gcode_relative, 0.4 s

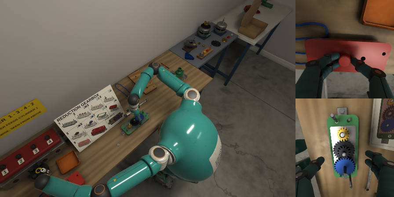R 386 6 79, -1 0 -100, 96 -28 -1, 101, tips 0 -60 145, 12 58 146, -12 59 146. L 499 618 60, -1 0 -100, -27 -96 0, 25, tips 0 23 146, 12 -20 146, -12 -18 147. Base. Camera 10 514 1195, 28 -52 -81, -87 -50 2

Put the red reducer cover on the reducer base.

T1 G91 G1 X0.0 Y0.0 Z0.0 A0.0 B0.0 C0.0 S101.4
T2 G91 G1 X-0.2 Y0.1 Z6.6 A0.0 B0.0 C0.0 S5.6
T2 M100 (thumb) 0.0 -17.3 -6.8
T2 M100 (index) 0.0 13.5 -4.9
T2 M100 (middle) 0.0 11.3 -4.9
